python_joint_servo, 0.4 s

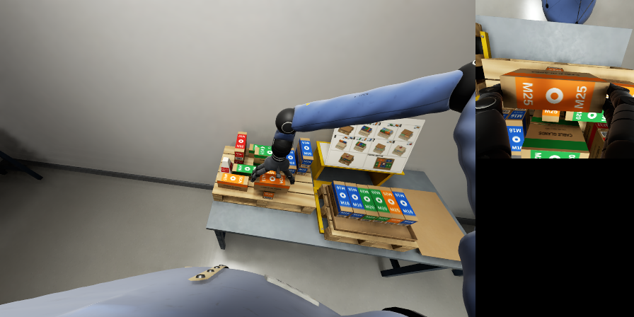R joints 95 26 -118 115 -65 -7 83, 624 -65 273, 0 0 -100, -6 100 0, 152, tips 0 -99 172, 15 98 173, -15 97 173. Torso joints 903. Base. Camera 134 11 994, 63 13 -77, 20 -98 0
arm.servo_j([1.658, 0.447, -2.051, 2.012, -1.134, -0.121, 1.457])
arm.gripper.move(0.152)
arm.move_thumb(0.000, -0.099, 0.172)
arm.move_index(0.015, 0.098, 0.173)
arm.move_middle(-0.015, 0.097, 0.173)
torso.move(0.903)
base.move(0.000, 0.000, 0.000)

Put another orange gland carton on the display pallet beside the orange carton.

arm.servo_j([1.688, 0.626, -2.105, 2.085, -1.119, -0.145, 1.339])
arm.move_thumb(0.000, -0.083, 0.178)
arm.move_index(0.015, 0.086, 0.178)
arm.move_middle(-0.015, 0.085, 0.178)
